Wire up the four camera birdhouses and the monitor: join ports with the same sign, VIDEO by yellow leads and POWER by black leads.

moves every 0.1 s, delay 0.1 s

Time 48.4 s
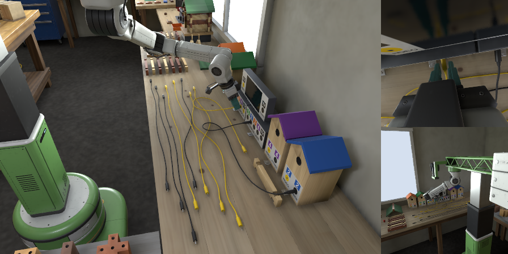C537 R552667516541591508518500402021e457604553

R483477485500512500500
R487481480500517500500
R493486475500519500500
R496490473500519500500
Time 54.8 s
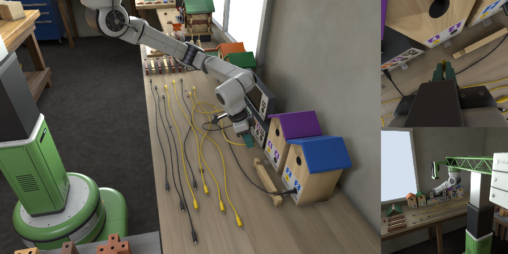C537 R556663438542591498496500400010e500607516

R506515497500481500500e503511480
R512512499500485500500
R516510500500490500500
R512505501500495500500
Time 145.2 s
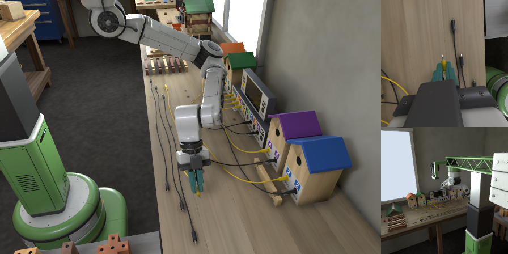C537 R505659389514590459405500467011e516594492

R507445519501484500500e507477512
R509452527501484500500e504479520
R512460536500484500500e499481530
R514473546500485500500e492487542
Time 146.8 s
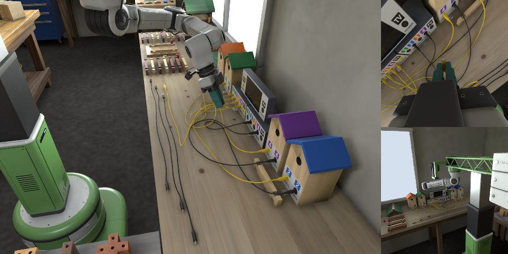C537 R529635471540591486468500405010e476577556

R517505556500485500500
R517514553500484500500
R517525547500484500500
R516537538501484500500
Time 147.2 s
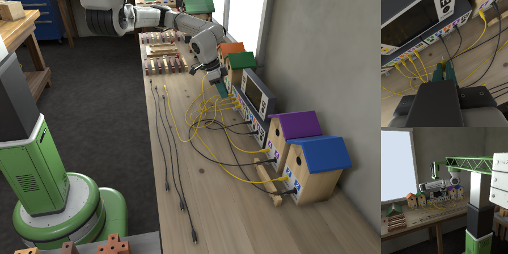C537 R537641493542591495490499400010e462579562

R515546528501485500500e494527494
R514551520500485500500e499530490
R514551516500485499500e502531487
R517541512500488500500
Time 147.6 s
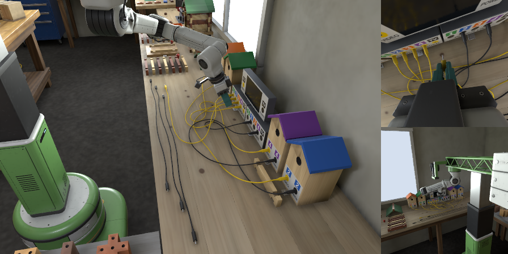C537 R543661504542591505513500401010e461591558

R519528509500493500500
R513513506500496500500
R505504502
hold
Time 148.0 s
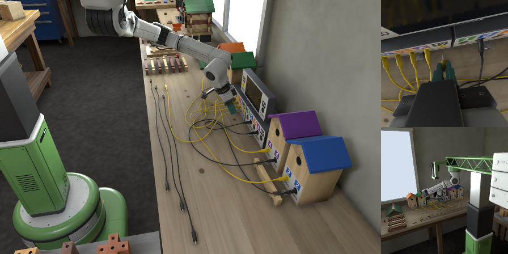C537 R548669506541591508520500402010e464596555

R500499499
hold
hold
R506499501500500499500
R512498501501500498500
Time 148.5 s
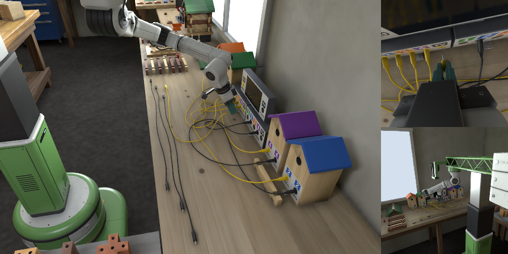C537 R548669506541591508520500402010e464596555

R513499501
R511499501
R512499503
R513499503
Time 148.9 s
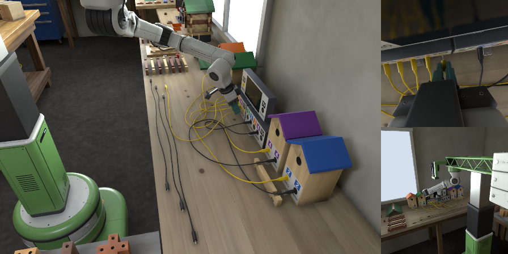C537 R554669507542590509520500402010e467596554

R515499503
R515499503e509496498
R513499502
R510498502
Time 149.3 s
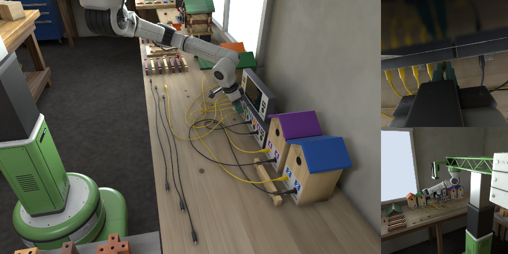C537 R556669508540591508520500402011e470595553

R504499501
R498499500500501496500
R497499499
hold
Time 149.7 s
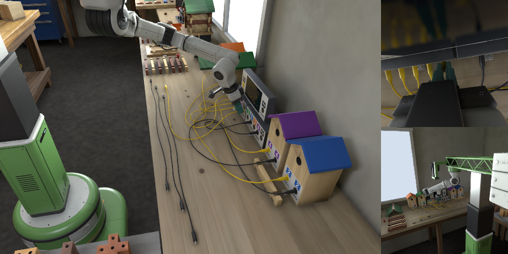C537 R556669508542590508519500402010e469596553

hold
R498498498500500500510
hold
hold
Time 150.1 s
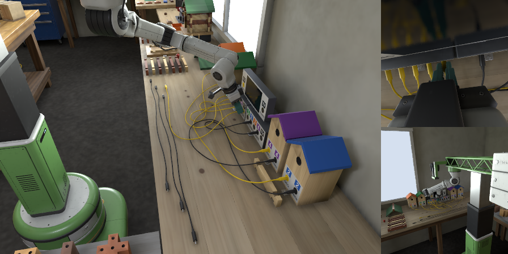C537 R556669508543590509520500402010e469596553

hold
hold
hold
R498498500
R488488495500503500500
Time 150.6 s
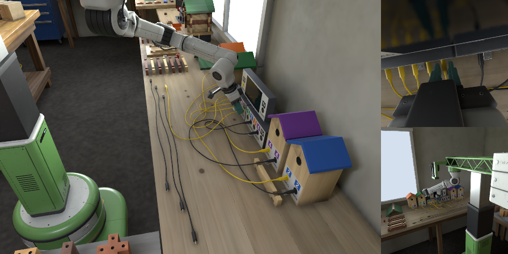C537 R556668507543590508519500402020e468595554

R476477489500506500500
R468474479500512500500e486484513
R465477470500517500500e489484511
R466485462500519501500e496489506
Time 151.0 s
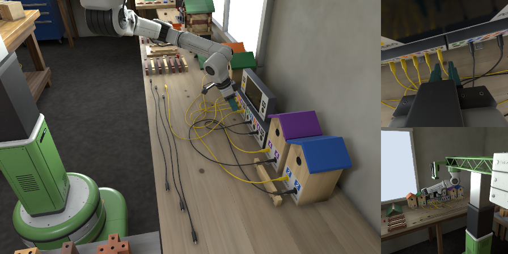C537 R545660501544590503507500400020e463590558

R467492456500520501500e503495501
R469497453500520500500e508499497
R469499452500520500500e512501495
R470500452500520501500
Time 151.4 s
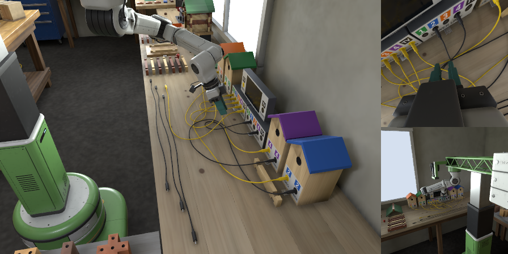C537 R532657483543590491478500402020e466589558

R470500452500520501500
R470499453500519500500
R469500453500519500500
R469500453500520500500
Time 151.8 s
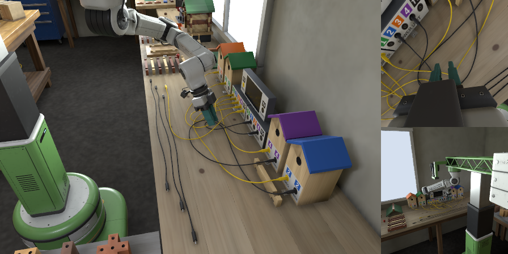C537 R519657463538590480452501412020e474592552

R469500452499520501500e529506478
R469500453500520501500
R469499453500520500500
R469499453500520500500
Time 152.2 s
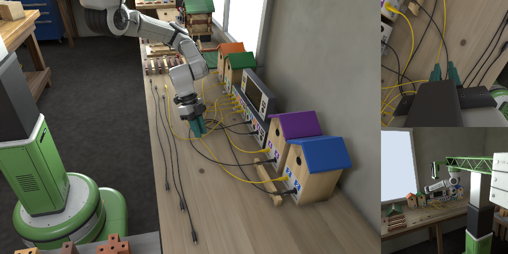C537 R506657443530591470428500430020e487595541

R468499453500519500500
R468501454500519500500
R468502454500520500500e528512455
R469506455500520500500e526510453
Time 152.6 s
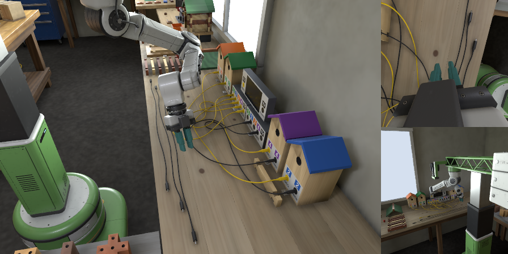C537 R493657423520590463412500453020e499601524

R470511456500519500500
R474516462500516500500
R479519470500513500500
R488513483
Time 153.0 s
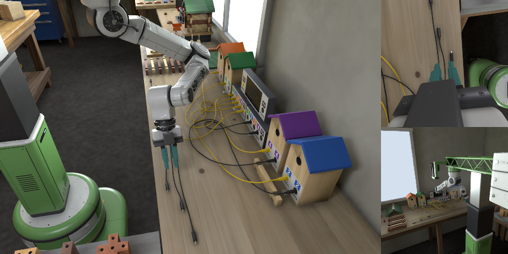C537 R481662406510591459403501477020e505606506

R496505494499502500500
hold
R500499501
hold
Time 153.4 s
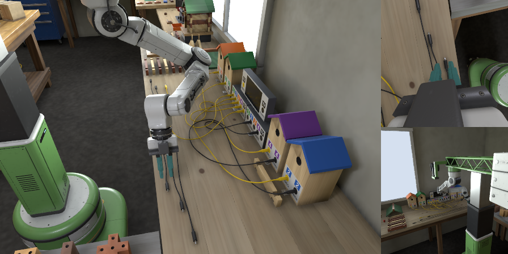C537 R479665403509590458402501481020e505607505

R500505501500500501496
R500515501
R499522501500500500500
R499523501
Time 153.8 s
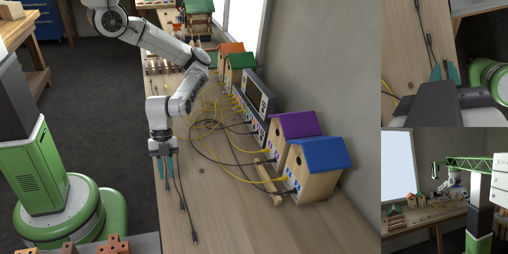C537 R479669403508590458402500481016e504609505

R500520501
R500516501
R500510500
hold
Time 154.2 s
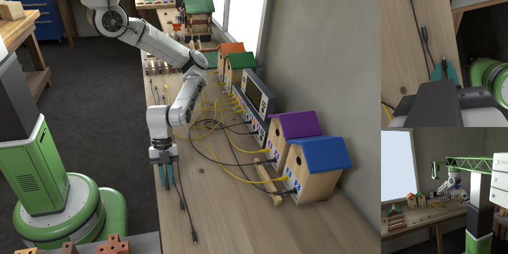C537 R479677404508590458402500481016e502611506

hold
R500500500500500500483
hold
hold
hold
